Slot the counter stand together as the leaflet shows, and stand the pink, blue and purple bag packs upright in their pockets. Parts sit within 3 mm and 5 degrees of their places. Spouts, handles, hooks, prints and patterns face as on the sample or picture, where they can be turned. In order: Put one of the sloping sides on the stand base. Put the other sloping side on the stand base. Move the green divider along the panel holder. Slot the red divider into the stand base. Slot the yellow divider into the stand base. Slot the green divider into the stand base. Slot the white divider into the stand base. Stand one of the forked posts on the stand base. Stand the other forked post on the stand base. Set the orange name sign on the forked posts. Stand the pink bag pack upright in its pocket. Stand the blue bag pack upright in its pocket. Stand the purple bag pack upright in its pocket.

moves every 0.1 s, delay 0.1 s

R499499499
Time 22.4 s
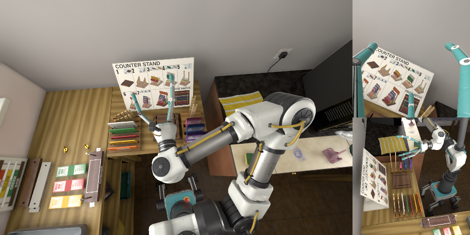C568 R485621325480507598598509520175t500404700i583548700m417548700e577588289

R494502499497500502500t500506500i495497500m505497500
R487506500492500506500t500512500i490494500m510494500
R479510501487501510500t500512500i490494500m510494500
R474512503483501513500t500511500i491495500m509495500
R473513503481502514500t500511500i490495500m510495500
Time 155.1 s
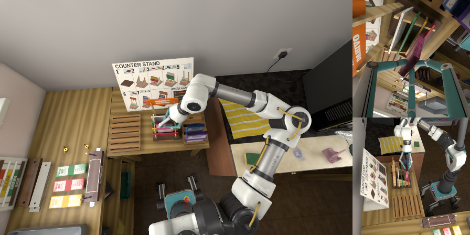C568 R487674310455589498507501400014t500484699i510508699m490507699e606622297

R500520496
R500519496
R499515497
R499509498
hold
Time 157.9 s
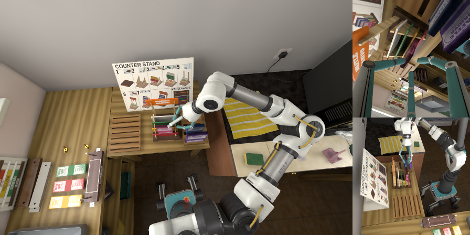C568 R503667310455589498507502400033t500477699i520512700m480512700e617624290

R563490501499498499500
R564496501e539521464
R561504500499498499500e535522464
R555510500e531520466
R535517499
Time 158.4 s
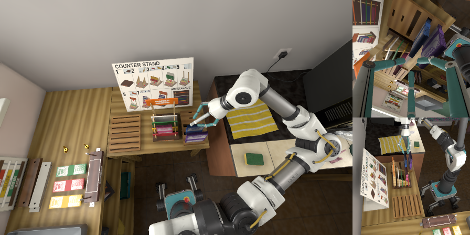C568 R529665311455589496510500400033t500477699i520512700m480512700e633631276

R516520499500499499500
R502516498
hold
hold
hold
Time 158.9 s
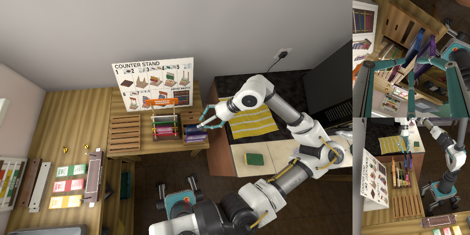C568 R535671311456590495511500401033t500477699i520512700m480512700e638636270

hold
R494508499
R490516499
R487522499
R487523498
R488521498
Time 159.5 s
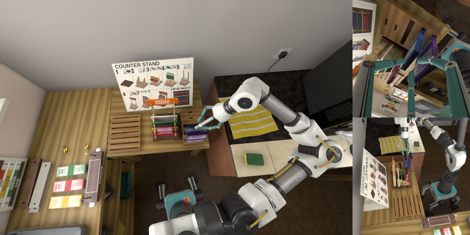C568 R532676311456590495511500401033t500477699i520512700m480512700e637637271

R490518498t500503500i498498500m503498500
R493511498t500508500i493496500m508495500
R497504498t500504500i498499500m502499500
Rt500506499i493496498m507496498
Rt500508498i492494497m509494497
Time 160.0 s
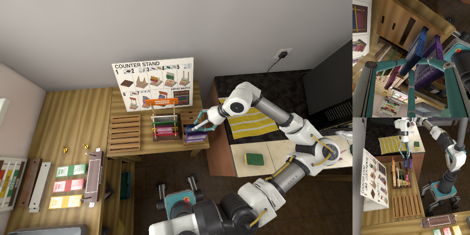C568 R530682310456590495511500401026t500481700i517511700m484510700e637638272

Rt500507498
hold
Rt500507498i494495498
hold
R499499499500500499500
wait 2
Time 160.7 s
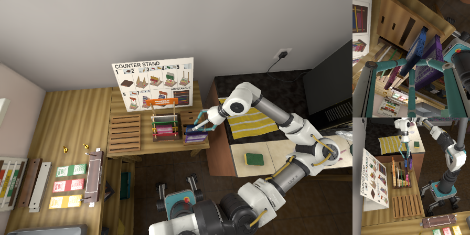C568 R530682310456590495511500401021t500481700i513510699m487509699e637638272

hold
R499489499
R499478499
R498463499
R497452499e494483505
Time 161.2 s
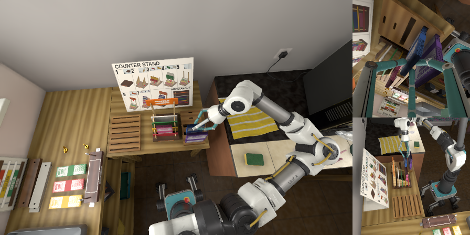C568 R530678310457590495511500401021t500481700i513510699m488510699e636637272

R494445499
R490442500
R483442501
R476444502501501500500
R467448503
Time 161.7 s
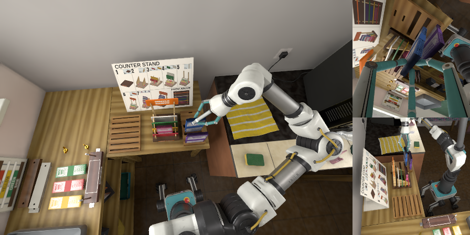C568 R526656311457590495511500401020t500481700i513510699m488510699e631628277

R459452504e466467521
R451458506501501500500
R445464507
R440469508501502501500
R439474508501502501500
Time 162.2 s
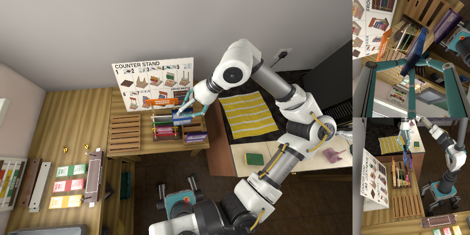C568 R508638314457590497509501400020t500481700i513510699m488510699e615614287

R442485507
R449497506502501500500
R465510504e480498510
R481518502e495504505
R494515500
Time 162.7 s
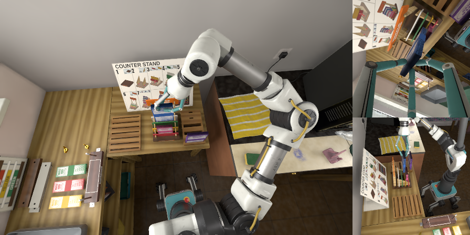C568 R487637317457590499507502400020t500481700i513510699m488510699e597606294

hold
hold
hold
hold
R499499498500501500500
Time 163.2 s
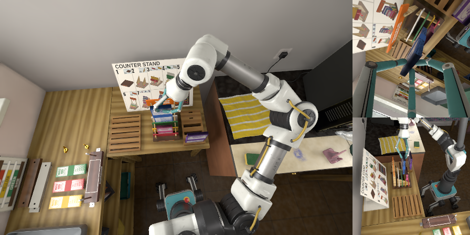C568 R487639317457590499507503400020t500481700i513510699m488510699e598607294

R500501498500502501500
R500504497500503501500
R500511497
R500519497
R499531496
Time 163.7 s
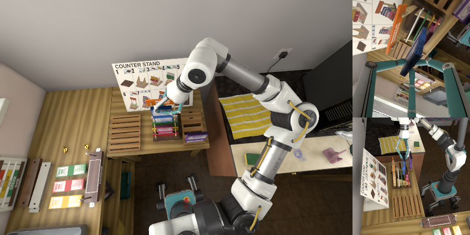C568 R487641317456590500505502400020t500481700i513510699m488510699e599608294

R499539496
R499537496
R500528498
R499519500
R499514503
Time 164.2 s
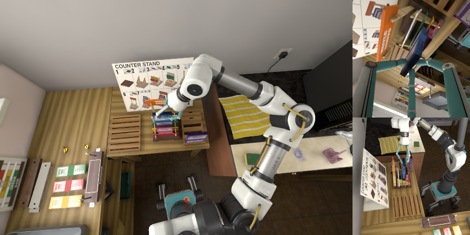C568 R487656316456590500504502400020t500481700i513510699m488510699e602615296

R499512504
R499511503
R499511501
R499514499
R500526497e507512501
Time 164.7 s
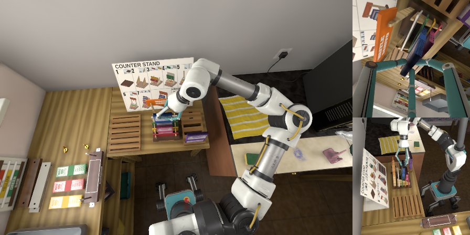C568 R487661318456590500505502400020t500481700i513510699m488510699e603617296

R500537496e509516501
R500535495e508515501
R499525496e506512501
R499513497e502506501
hold
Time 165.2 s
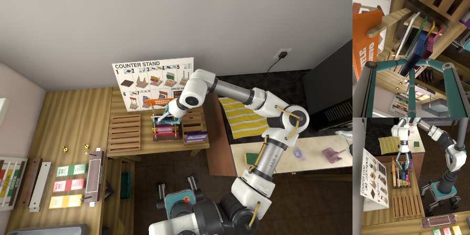C568 R487674317456590500505502400020t500481700i513510699m488510699e605622297

hold
hold
hold
hold
R499501500
R500504500
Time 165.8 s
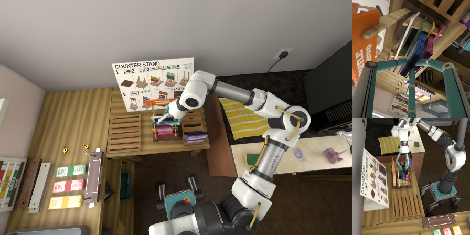C568 R487674316456590500505502400020t500481700i513510699m488510699e605621297

R500505500
R500505499
Rt500505498i498497499m502496498
Rt500500499i503499500m497499499
R499499499t500498500i506501501m494501500
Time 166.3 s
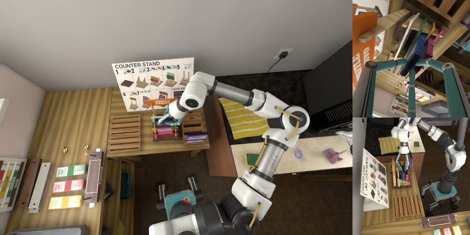C568 R487676316456590500505502400021t500481700i513510699m488510699e605622297

Rt500498500i507501501m493501501
Rt500498500i505502501m494502501
Rm498501500
Ri500501500
Ri499500500m501500500
R502493499i501500500m500501500
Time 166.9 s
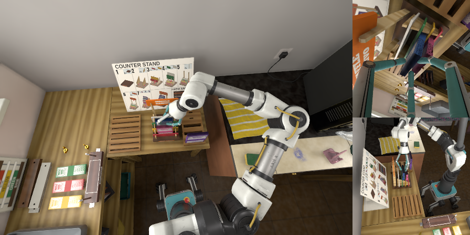C568 R487676317456590500505502400032t500478699i519512700m481511699e605622297

R507484498i501500500
R513474498501498500500
R519468497503493500500
R521470496506487500500
R519479495508482500500
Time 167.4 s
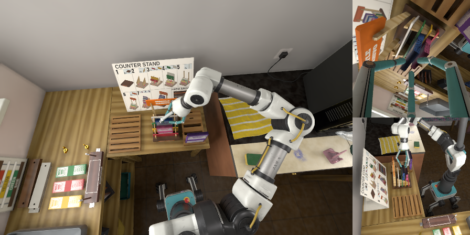C568 R493667316456590500511505401033t500478699i520512700m480512699e609621294

R516488494510480500500
R514494494510479499500
R513496495510478499500
R512497495510478499500e511506494
R512498495510478500500
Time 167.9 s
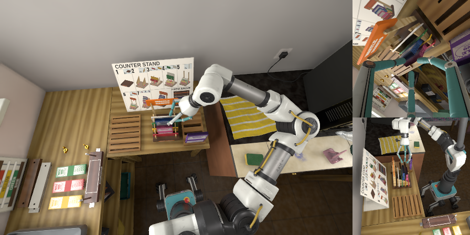C568 R499664315456590499537518409033t500478699i520512700m480512699e613623292

R512497495510479500500
R512498495510479500500
R512498495510479500500
R512498495510478500500
R512497494511478500500
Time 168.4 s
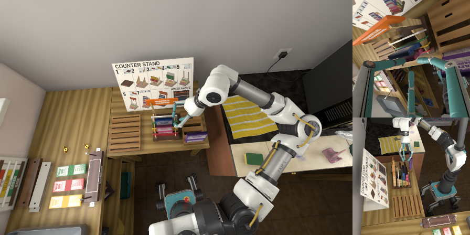C568 R504664314456590499563530428033t500478699i520512700m480512699e617626291

R512497495511479500500
R512497495510479500500
R512497495510479500500
R513498495510478500500
R513498495510478500500e512506491
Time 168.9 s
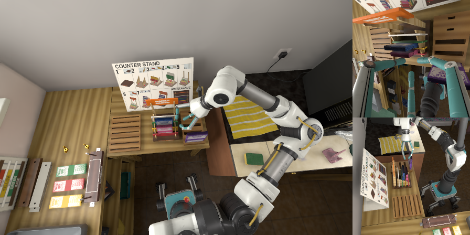C568 R509664312456590499581539456033t500478699i520512700m480512699e620629289

R512498494510479500500
R512497495510479500500
R512497495510479500500
R512497495510478500500
R512497495510478500500
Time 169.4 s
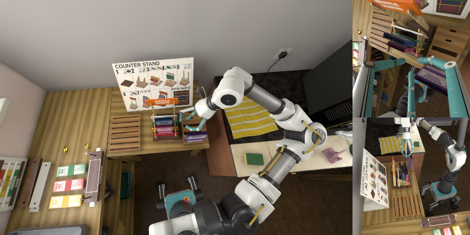C568 R515663311456590498589543489033t500478699i520512700m480512699e624631286

R512498494510478500500
R512498494510479500500
R512498495510479501500
R513497495510479501500
R513497495510478500500
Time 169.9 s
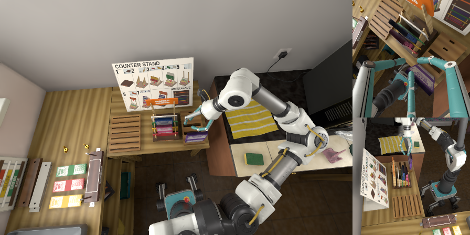C568 R520662309456590498587543524033t500478699i520512700m480512699e627634283

R513498495510479500500
R512497495511479500500e509503490
R512498495510479500500
R512497495510478500500
R512498495510478501500
